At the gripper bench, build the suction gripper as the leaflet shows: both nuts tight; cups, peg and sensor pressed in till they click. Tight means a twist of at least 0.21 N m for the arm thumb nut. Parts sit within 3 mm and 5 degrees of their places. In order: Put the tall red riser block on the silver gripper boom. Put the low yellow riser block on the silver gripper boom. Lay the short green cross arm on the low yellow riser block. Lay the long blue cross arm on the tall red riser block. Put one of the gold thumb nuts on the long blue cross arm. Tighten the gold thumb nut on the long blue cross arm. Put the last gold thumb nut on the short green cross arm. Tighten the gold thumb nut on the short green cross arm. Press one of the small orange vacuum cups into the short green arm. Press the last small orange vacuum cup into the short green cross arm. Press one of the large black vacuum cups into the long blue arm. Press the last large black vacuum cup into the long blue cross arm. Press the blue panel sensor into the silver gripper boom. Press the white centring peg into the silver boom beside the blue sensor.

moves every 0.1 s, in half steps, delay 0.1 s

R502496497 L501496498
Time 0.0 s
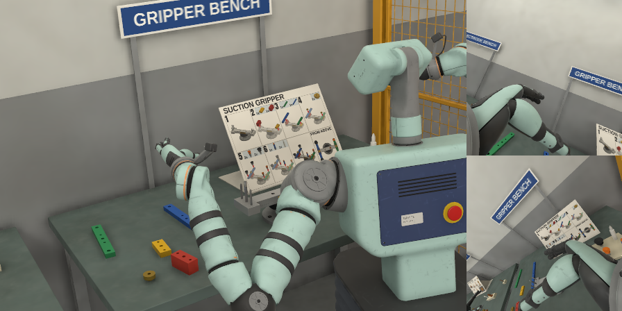C521 R596610662408512462468534589081t513490603i518589604m503589605e705638648 L462630606528521594588533467081t513510603i518411604m503411605e497682514

Lm500501500
Li498500500m500516499
R501498498 L502498497i496500500m500537488
Li496500500m501546468
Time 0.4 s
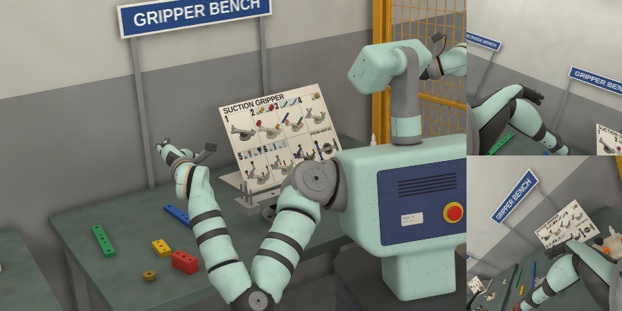C521 R596609662408513462468534589081t513490603i518589604m503589605e705638648 L462630607528521594588533467081t513510603i517411604m503421605e497682514

Li497500500m502534463
hold
hold
Lm500501494
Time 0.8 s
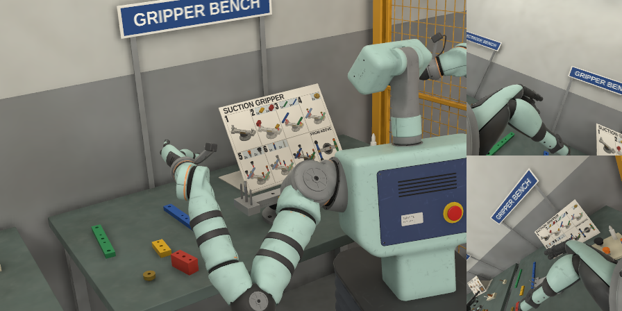C521 R596610662408512462468534589081t513490603i518589604m503589605e705638648 L462630607528521594588533467061t513510603i513411604m505463567e497682514

hold
B498501505
B492502519
B484503535
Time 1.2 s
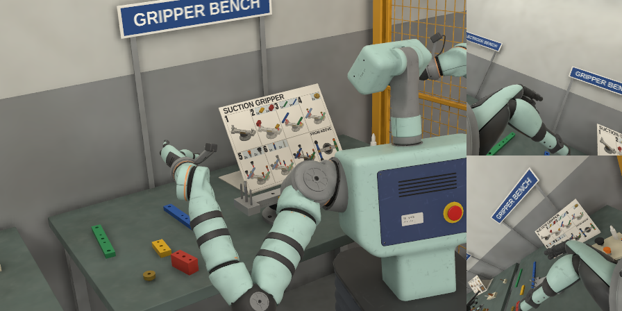C521 R594610662409512460466534588081t513490603i518589604m503589605e703638649 L461630603525521594589533469061t513511603i513411604m505463563e499682509

B477505549
L500496487 B473506559
B472506562
R500498500 B473505560
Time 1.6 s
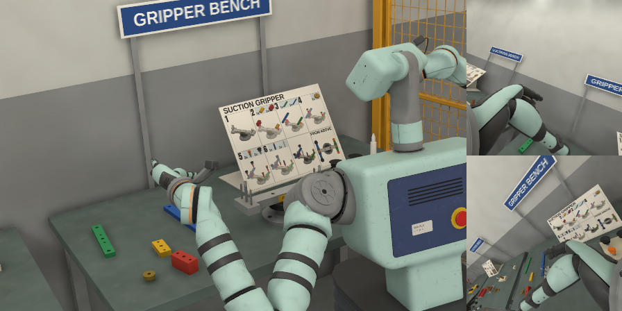C521 R578609647417513445452534581081t513490603i518589604m503589605e688637655 L457630566509521597593533485061t513511603i513411604m505463563e511682483

B477504552
B483504539
B490503523
hold
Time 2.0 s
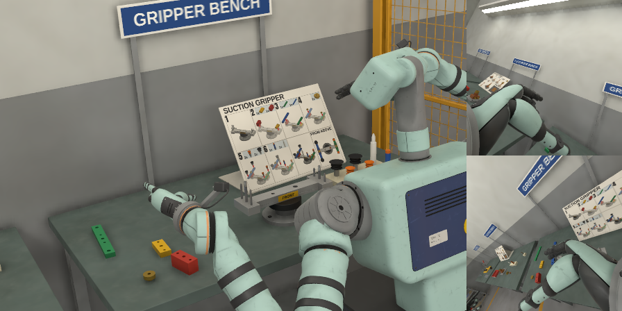C521 R569609637424513436442534574081t513490603i518589604m503589605e677638658 L459630542497521598594533496061t513511603i513411604m505463563e520682467

hold
hold
hold
hold
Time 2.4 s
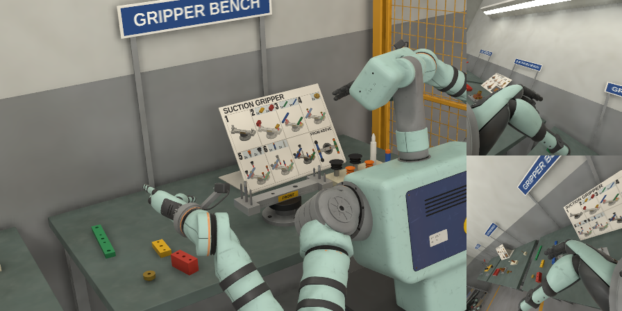C521 R568610638425512435442534574081t513490603i518589604m503589605e676638658 L458630542496521598594533496061t513511603i513411604m505463563e521682465

hold
hold
hold
hold
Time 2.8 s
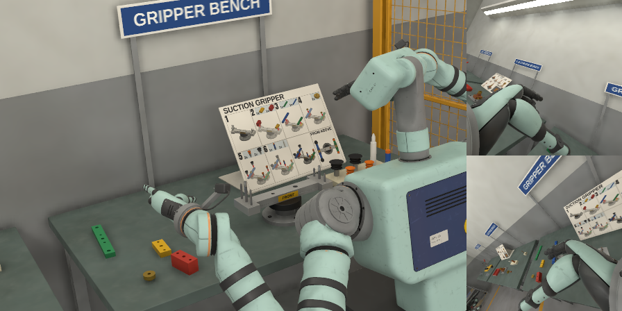C521 R569609637425513435442534574081t513490603i518589604m503589605e676638658 L458630542496521598594533496061t513511603i513411604m505463563e521682465

hold
Le511486489
Le531448465
Le544418453
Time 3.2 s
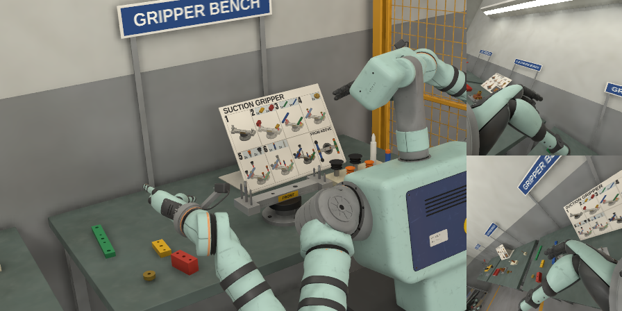C521 R568609637425513435442534574081t513490603i518589604m503589605e676637658 L458630542497521598594533496061t513511603i513411604m505463563e525676462

Le542408457
Le540412466
Le528420478
Le523430484
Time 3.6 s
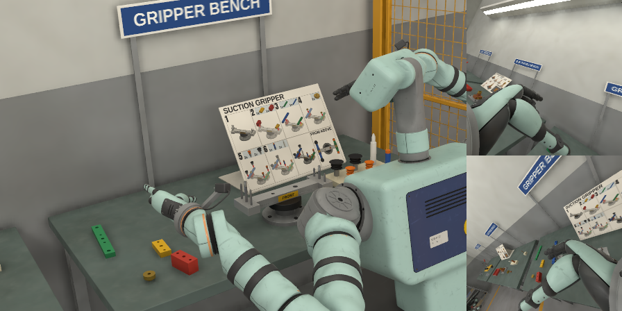C521 R569610637425512435442534574081t513490603i518589604m503589605e676638659 L458630542497521598594533496061t513511603i513411604m505463563e533657454

Le515448490
hold
hold
hold
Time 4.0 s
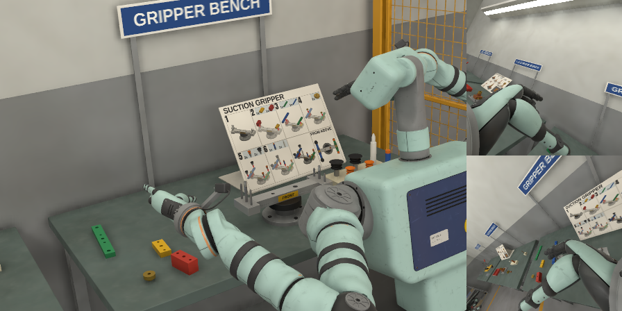C521 R569610637425512435442534574081t513490603i518589604m503589605e676637658 L458630542497521598594533496061t513511603i513411604m505463563e535650453

hold
L493504501495504507500t500499500i500501500
L485510504490510513500t500494501i500506501e463556511
L477516506486514518500t500488501i500511501e443576522
L472520509483516521500t500485501i500515501e437580529
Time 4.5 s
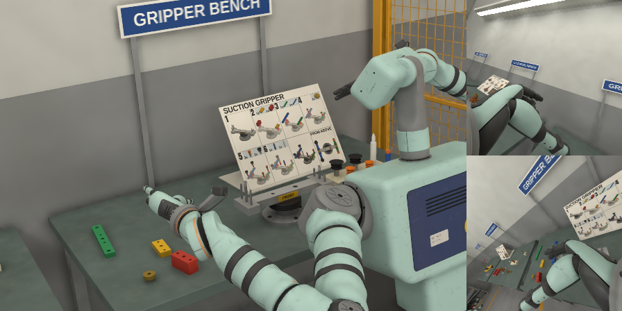C521 R569610637425512435442534574081t513490603i518589604m503589605e676638658 L456632543500526597591539489055t513507604i513416605m505463563e527661456

L473522511482516522500t500487500i500512500
L474522513481516525500t500496500i500505500m500500499
L480520520483518526500t501485499i501515499m500500498
L486522524481518525500t500495500i500504500m500500499
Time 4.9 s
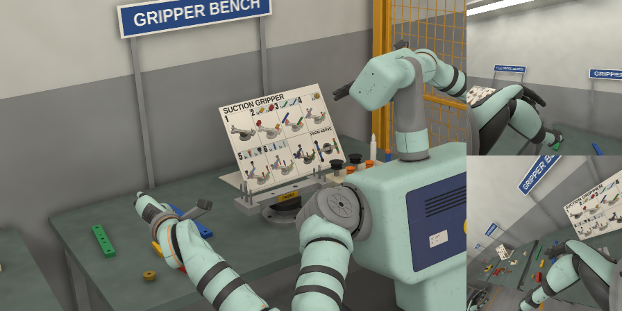C521 R568609637425513435442534574081t513490603i518589604m503589605e676638659 L450637545506538592582551474035t513494604i513429605m505463563e517670461

L494524528481516525500t500487499i500511499m500500498
L501524534483516526500t499504500i499494500m500500501
L505526539484516528500
L509526544484516528500
